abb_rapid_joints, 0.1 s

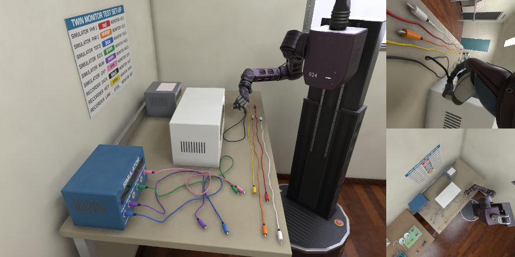R joints -52 13 52 128 95 -61 -126, 217 -353 75, 70 -28 -66, 37 93 0, 3, tips 16 28 90, 17 49 91, 6 38 53, -9 36 46, -18 35 42. Torso joints 710. Base. Camera 1198 417 666, -58 -65 -49, -73 68 -4
MoveAbsJ [-52.5,13.2,52.2,128.0,94.9,-60.6,-125.9], vmax, fine, tool0;
g_MoveTo 2.5;
Set_thumb [16.3,28.1,89.8];
Set_index [16.8,48.5,91.2];
Set_middle [5.5,37.9,52.6];
Set_ring [-8.8,36.3,46.3];
Set_little [-18.4,35.2,42.2];
Set_torso [709.7];
Set_base [0.0,0.0,0.0];

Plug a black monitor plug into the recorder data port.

MoveAbsJ [-52.3,13.3,51.9,128.2,94.2,-60.3,-125.6], vmax, fine, tool0;
g_MoveTo 0.0;
Set_thumb [17.0,35.7,86.6];
Set_index [17.2,40.2,86.3];
Set_middle [5.5,37.9,52.7];
Set_ring [-8.6,36.1,46.5];
Set_little [-17.9,34.8,42.6];
Set_base [-18.5,-15.5,-3.8];
